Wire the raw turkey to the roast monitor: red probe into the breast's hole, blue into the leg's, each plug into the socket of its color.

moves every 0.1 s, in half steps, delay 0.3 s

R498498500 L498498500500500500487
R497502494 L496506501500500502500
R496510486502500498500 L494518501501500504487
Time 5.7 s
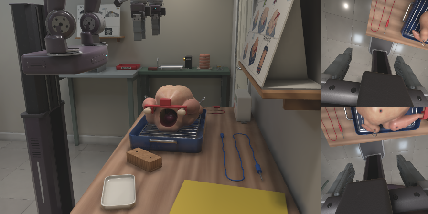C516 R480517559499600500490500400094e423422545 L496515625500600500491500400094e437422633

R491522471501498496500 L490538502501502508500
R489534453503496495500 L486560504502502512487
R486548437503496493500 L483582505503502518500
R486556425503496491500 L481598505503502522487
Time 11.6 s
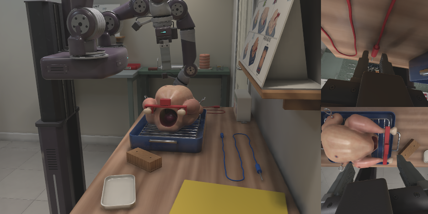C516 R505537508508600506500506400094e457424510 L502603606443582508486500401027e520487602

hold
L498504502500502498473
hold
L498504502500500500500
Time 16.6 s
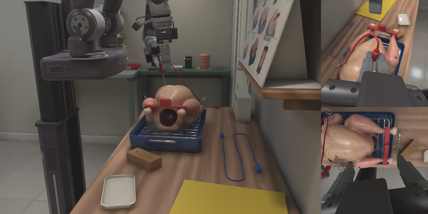C516 R505537508508600506500506400094e458424510 L502546546520552417403522490013e491447594

L504520500
L504524500
L504526500
L504528500
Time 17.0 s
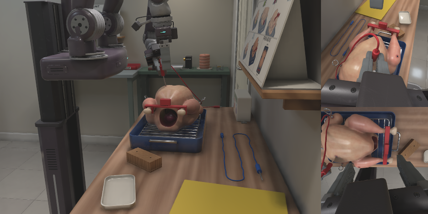C516 R505537508508600506500506400094e458424510 L503549546520552417403522490013e493450594

L506534499
L508536499
L510544499
L510540499
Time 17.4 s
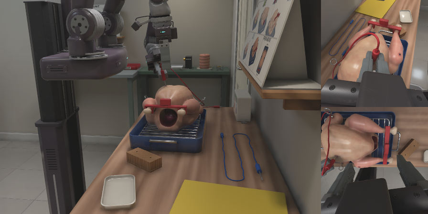C516 R504537508508600506500506400094e458424510 L504553546520550416403522490013e497455593

L510534499
hold
hold
hold
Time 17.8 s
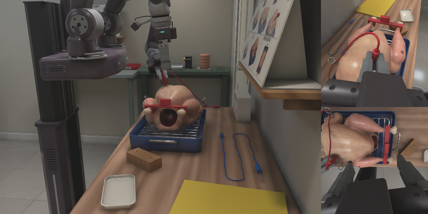C516 R504537508508600506500506400094e458424510 L505558546520549415403523490013e500461593

hold
R513504492498494502493 L502510500
R524508483494488505486 L502504500506498501514
R539516469487478508500 L500502500
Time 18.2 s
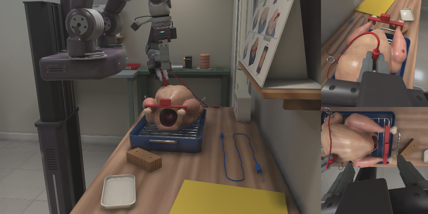C516 R504537508508600506500506400094e458424510 L505559546520549415403522490013e501462593

R549522456481470510493 L500500500506498501518
R556532447477460513500 L496494504
R558538441476454515493 L495488511502500500505
R554544440474452515500 L492480521
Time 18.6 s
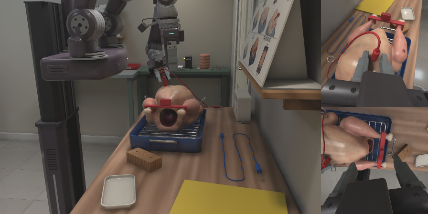C516 R510539503503600500511500401073e464426509 L505559546520551416403522490031e501461593

R548546440472450515493 L493474529500500502510
R544550443472450515500 L502476538503500506500
R540552445472450515493 L515482547505502509516
R538554445472450515500 L526496553506502517500
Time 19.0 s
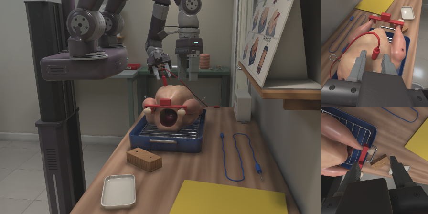C516 R522548491494598483544487411059e481435507 L505556549520552417403522490046e499458595

R538556447472450515496 L529510561511502527509
R539558449474450515500 L509520563516504534500
R539560453473450513500 L479522561519504540500
R537560456473450513500 L442520555519504544500
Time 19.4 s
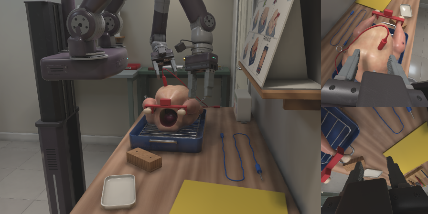C516 R531559479492592462574480436048e495446506 L508554559514557419401512491071e498452605

R541560457471450513500 L417518550519504544500
R547560456472450515500 L416518544519504540500
R558560459474450515500 L430516536516504536500
R568560462474450515500 L455512527511504527500
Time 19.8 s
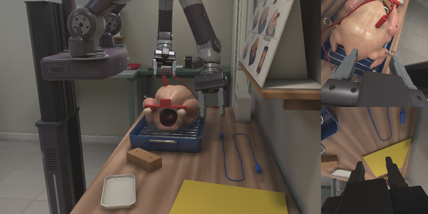C516 R539572469499583445593481470048e505461505 L502558571494568426401484493071e500450613

R577558467475452513500 L476510521508504517500
R577550473477456513500 L489506511505502509500
R570540480481464510500
R553526486487474506500
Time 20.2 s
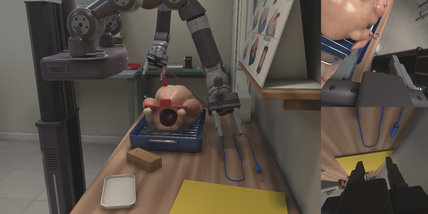C516 R552585460512572432599491507048e513479504 L490561578478571433407464493071e501450616

R535514492492484503500 L496498500
R516506498496492500500
hold
R500498502
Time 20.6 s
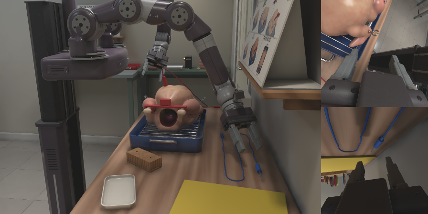C516 R566593456523565427595500530048e516497503 L489561579475571434408461493071e501451617

hold
hold
hold
hold
L496500498
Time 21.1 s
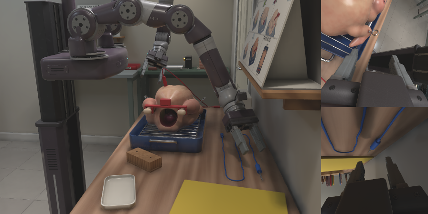C516 R567594456524564427595500531048e516498503 L489561579475571434408461493071e501451617

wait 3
R500502498500500500495
R502506496500500500491
R503516494500504500500 L498498500
R505524491500506500500
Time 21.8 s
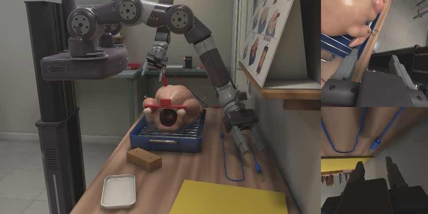C516 R567594456524564427595500531048e516498503 L489562579475571434408461493071e502451616

R507528489500506500500
R509528487500504498497
R505528487
R503524490500502500500
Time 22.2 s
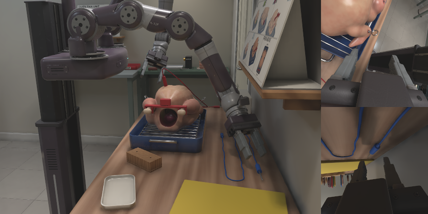C516 R569598454522564427596500528039e516503502 L489561579475571434408461493071e501451616

R501518492
R502514496
R500510498
R498504498
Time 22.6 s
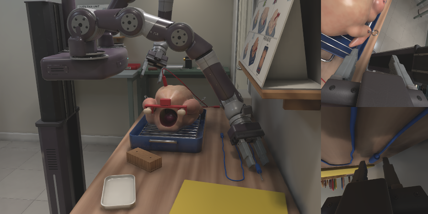C516 R570604452520565426597500526036e516511501 L489561579475571434408461493071e501451616

hold
R498504498
R498504498500500500464
hold
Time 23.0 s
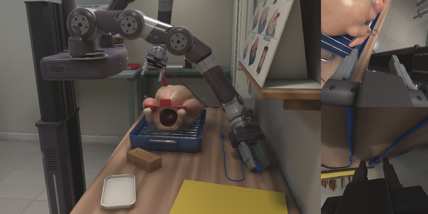C516 R571605452520564426597500526036e515514501 L489561579475571434408461493071e501451616

hold
hold
hold
hold
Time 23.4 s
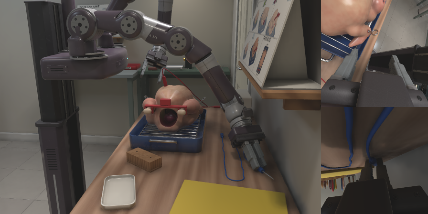C516 R571605452520564426596500526013e515515501 L489561579475571434408461493071e502451616

R496498500
R494492503
R487478506502498502500
R477462509502496502500
R457450509503494506500
R437444509505490511500
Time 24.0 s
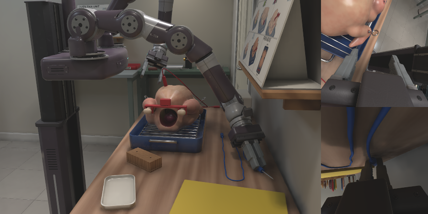C516 R570605452520564426596500526013e516514501 L489561579475571434408461493071e502451616

R419440509508486515500
R409436510508482519500
R405432515508480521500
R408428522511478523500
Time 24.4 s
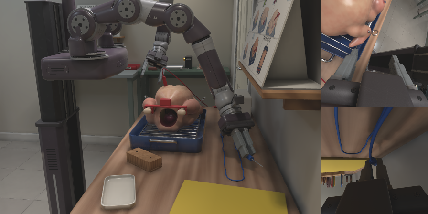C516 R561594454522568430594504533013e515497500 L489561579475571434408461493071e501451616

R413424532511476525500
R420422539511476525500
R425422549513476525500
R428420556513474527500
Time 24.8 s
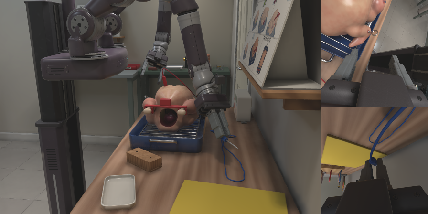C516 R540578459522576439585516551013e505468499 L489561579475571434408461493071e502451616

R431422562513472529500
R433426568513472529500
R436432578513472529500
R437438584515470528500
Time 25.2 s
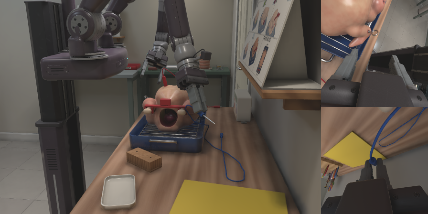C516 R527563468519584449572523565013e496452502 L489561579475571434408461493071e502451616

R435446588516468530500
R434456592516468530500
R433468598516468530500
R431480600518468532500
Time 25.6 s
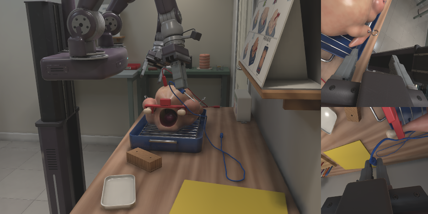C516 R514549485512591460551529581013e481434509 L489561579475571434408461493071e502451616

R429494603518470532500
R429506601518470530500
R426520597517470528500
R426532591517472526500
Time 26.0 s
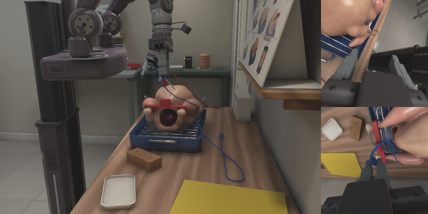C516 R501543505500596471524528593013e469427516 L489561579475571434408461493071e502451616

R430538578515476522500
R439536565512482519500
R455528545510488515500
R471518527507492509500
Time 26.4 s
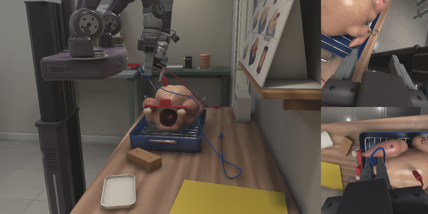C516 R486548524486597479500522598013e469427525 L489561579475571434408461493071e502451616

R485510512
hold
hold
hold
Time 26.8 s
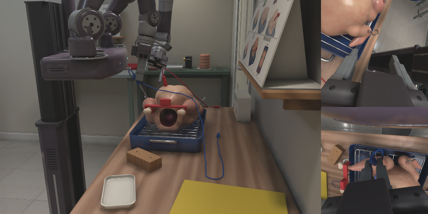C516 R478553533480596482490516598013e473431532 L489561579475571434408461493071e502451616

R498502500
R498506498
R500508498
R504510498500498500500
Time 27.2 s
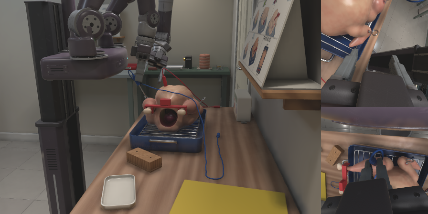C516 R478554533480596482490516598013e473431533 L489561579475571434408461493071e502451616

R504510498
R504510498
R506514497e510516503
R508520497
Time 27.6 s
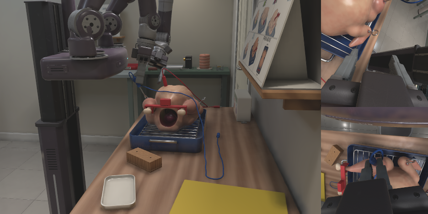C516 R479556532479596482489516598013e476433534 L489561579475571434408461493071e502451616

R510522497
R510522497
R512524497
R514528496
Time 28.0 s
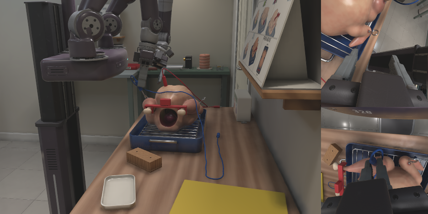C516 R481560532480596482489516598013e479437535 L489561579475571434408461493071e501451616

R516530496
R520536496
R521536494502500496500
R521530494
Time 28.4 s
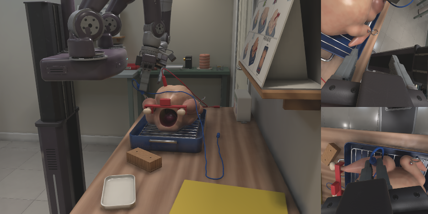C516 R482563532478596482489516598013e483439535 L489561579475571434408461493071e501451616

R518524496
hold
hold
hold
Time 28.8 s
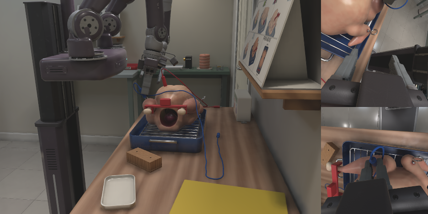C516 R484566531478596481490517598013e486442536 L488561579475571434408461493071e501451616

hold
R512516497
R514518496
R516522496
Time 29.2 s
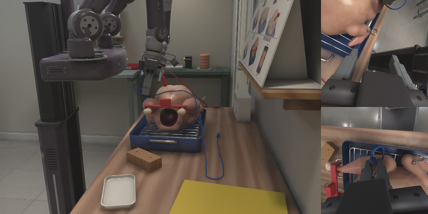C516 R484567531478596481490517598013e487443536 L489561579475571434408461493071e501451616

R516522496
R514520496
hold
hold
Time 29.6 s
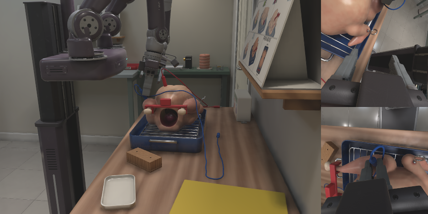C516 R484568531478596481490517598013e488444536 L488561579475571434408461493071e501451616

R506506499 L514506502502494500492
R502498500502500496514 L529512509502488498485
L553522520503476494500
R498498502502498496518 L570532532507466491492
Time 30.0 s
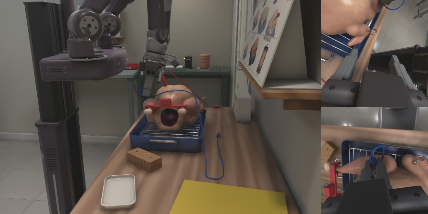C516 R485568531478596481490517598013e488444537 L489562579476572434408462491063e501451617

R496490502 L583540543509458487500
R496482502500500500503 L594544550510452485493
R498472504 L603548553512448485500
R500462504500502500500 L607548554513446487497
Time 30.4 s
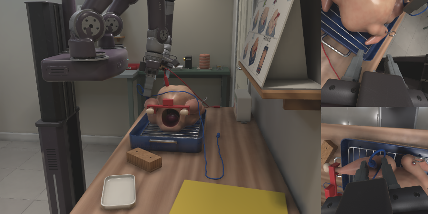C516 R485568531479596482489516598031e487444537 L501567584491574434410466473048e502454621

R504450500502508498500 L605548555512446485500
R507442491502516496500 L605546557512446485500
R515440474501524494500 L603546559512446485500
R525440457501532492500 L603546559512448485500
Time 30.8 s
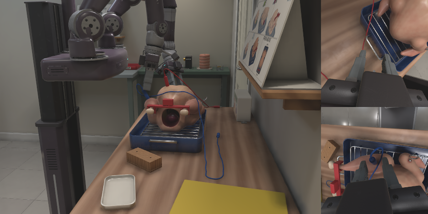C516 R486559532480596483492516598034e480437533 L526578597526578444426479436038e505464628

R535442440501538490500 L601546559512448485500
R542448429501542490500 L599544559512448485500
R542454431501538492500 L589538554511452487500
R537462439501532492500 L576532546509458489500
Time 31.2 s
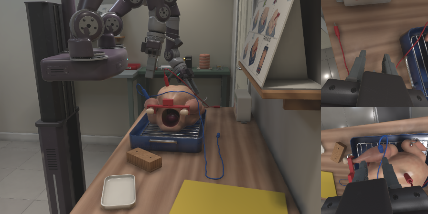C516 R490548526482598488510514598034e473430525 L544587608549578461449489415038e508472628

R525472457499524494500 L554522534507468491500
R515480472498516496500 L533514520505480493500
L515506510
R502496496 L502502504502496500500
